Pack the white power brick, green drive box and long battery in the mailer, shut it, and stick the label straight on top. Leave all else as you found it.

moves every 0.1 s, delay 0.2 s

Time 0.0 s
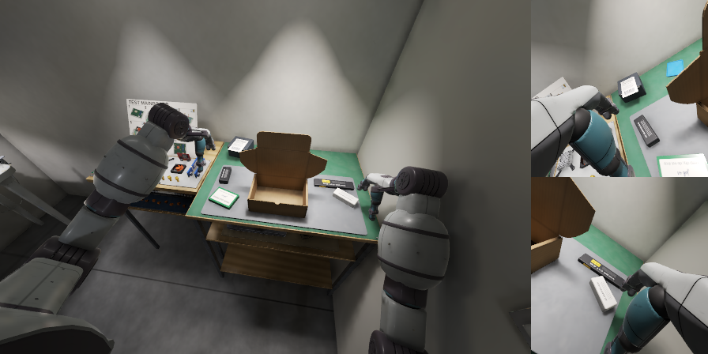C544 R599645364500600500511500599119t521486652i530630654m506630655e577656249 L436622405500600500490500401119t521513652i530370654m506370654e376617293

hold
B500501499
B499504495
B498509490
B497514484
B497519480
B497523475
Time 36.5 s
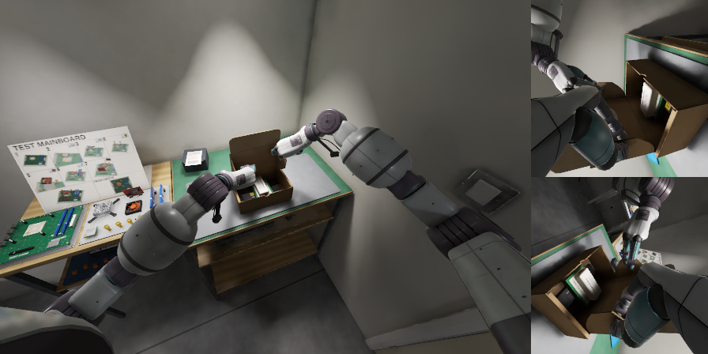C544 R517623407478580556407500464000t522537653i529555652m506557652e615601301 L471628385469550581406500465010t522462652i529443653m506420653e382638267

hold
L500501501501500500500t502486496
R497504495504500501500 L504505499505500502500
R495507488508500503500 L508511497511500504500
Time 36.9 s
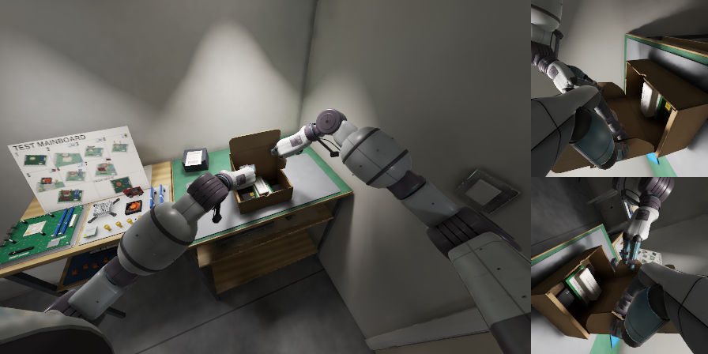C544 R517623407478580556407500464000t522537653i529555652m506557652e615601301 L471628385469550581406500465009t522462653i529443653m506422653e382638267

R497510484511500505500 L509514493514500506500
R501510486512500505500 L506515492515500506500
R503510488512500505500 L503515493516500506500
R503511490512499505500 L501515494516500506500
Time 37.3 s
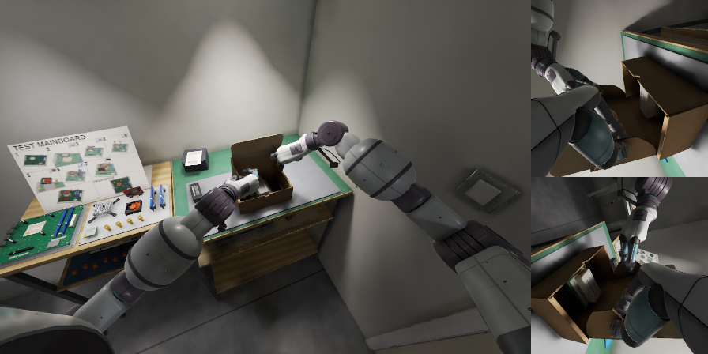C544 R516625403476573564406500465000t522536653i529555652m506556652e618605295 L474631384467538586407500464009t522461652i529442653m506423653e385642260

R504512490512499505500 L501516494515500506500
R504512491513500505500 L501516495515501506500i499510496
R503513491513500505500 L501516496515501506500
R503513492512500505500 L500516497514500506500
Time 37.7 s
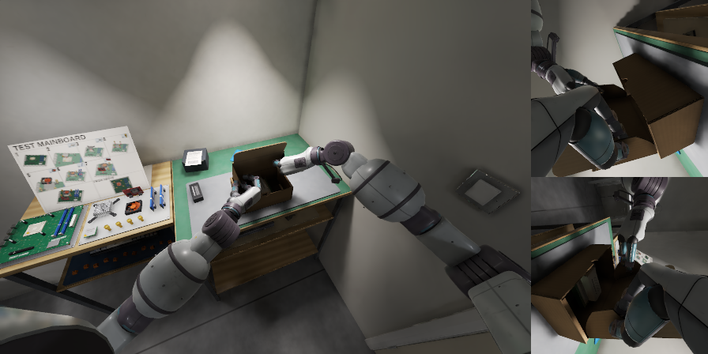C544 R518629399472559575406500465000t522536653i529555652m506556652e623613283 L475635381465516592407500464008t522461652i529442653m506423653e391649245

R502509495508500503500 L500512498510500505500
R501504498504500501500
hold
R499501500
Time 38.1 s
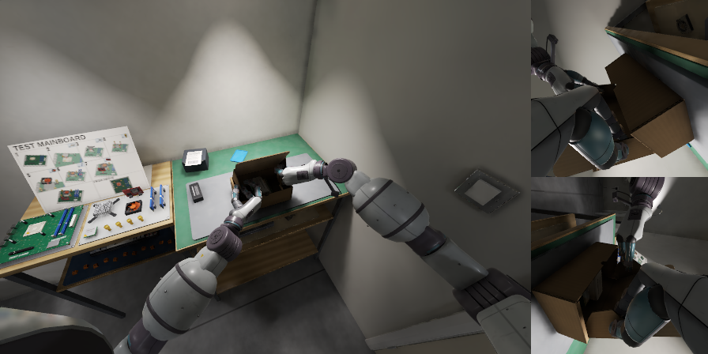C544 R519633396469545584406500465000t522536653i529555652m506556652e625620273 L475640379465495594406500465009t521462652i528443653m506423653e401655230

L500503500
R499501500500499500500e494508498
Re485518495
Re479524492 L500502501500500500500
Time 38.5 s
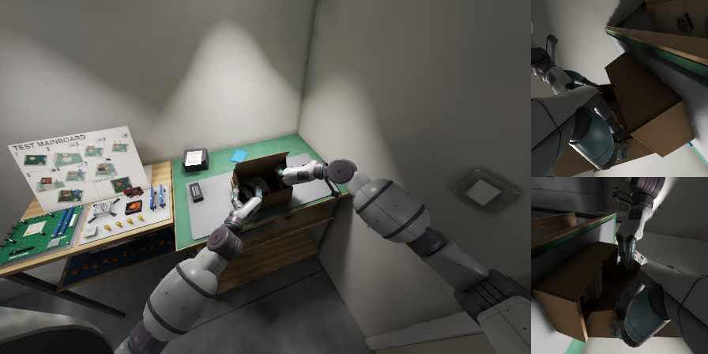C544 R520633396469544584406500465000t522536653i529555652m506556652e625620272 L475640379465495594406500465009t521462652i528443653m506423653e402655229

Re476525492
R499500501t499514496e475524492
Re481517494
hold
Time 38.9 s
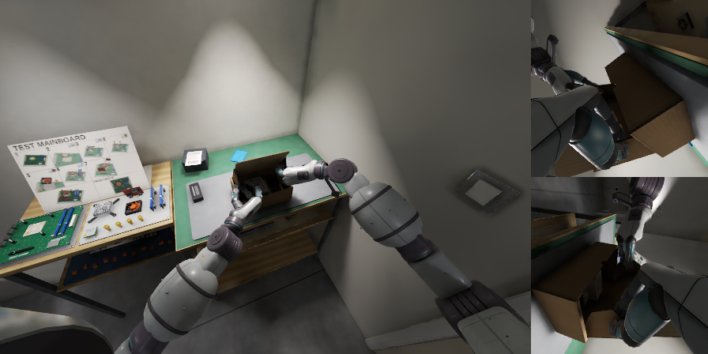C544 R519633396468544584407500464000t522536653i529555652m506556652e617628269 L475640379465495593406500465009t521462652i528443653m506423653e403656228

hold
hold
hold
R500500501t500507498i500496498
R501499499t501500500i500501500
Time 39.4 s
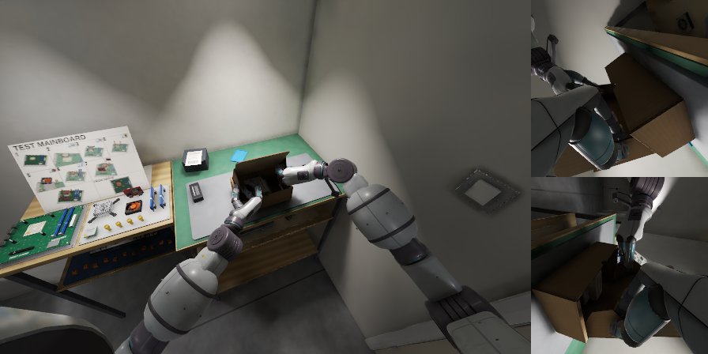C544 R519633396468544584407500464000t522536653i529555652m506556652e613633268 L475640379465495593406500465009t521462652i528444653m506423653e403656229

R506493489t500499500m500501500
R509485477500501500500
R506474468497507498500t499502499i500504501m500502500 L500501500
R497468466493512496500t500501499i500505502m500502500e511496494
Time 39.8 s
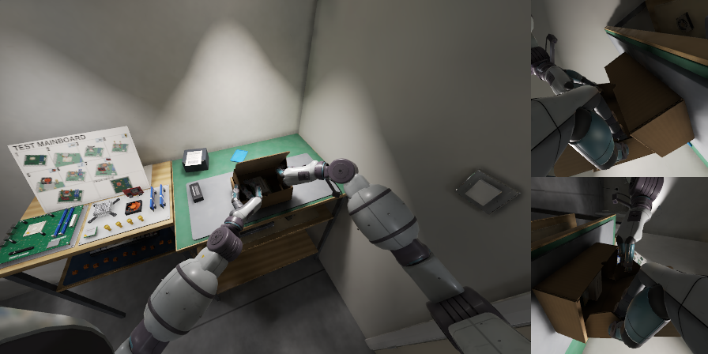C544 R520633394468544584407500464002t523533653i529554651m506556652e614632266 L475640378465495593406500465009t521462652i528444653m506423653e403656228

R491466472491515495500t500497500i500513503m500509501e498499506
R487469478489516496500t499494500i500521503m500517502
R487469484489516497500t499492500i501522502m500522502
R487472486489516497500t499490500i501518501m500515500
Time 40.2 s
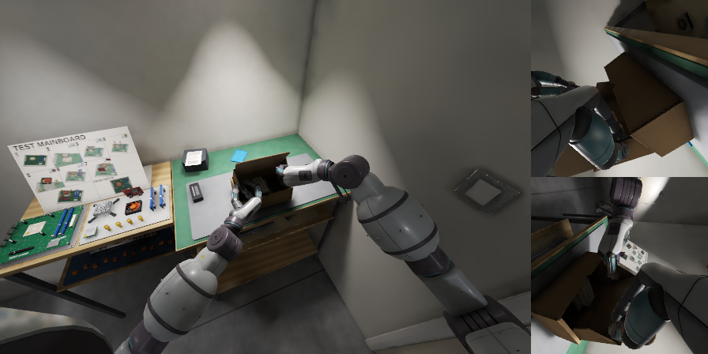C544 R521622382480551584403502475002t522534653i529554652m506558652e618631263 L475640379465495593406500465009t521462653i528443653m506423653e402656229

R487474488489517497500t500490501i501518501m500516501
R486475491489517498500t500489500i500516500m500514501
R484477494489516499500t500489500i500515500m500515501e463496537
R483479496489516499500t500488500i500513500m500513500
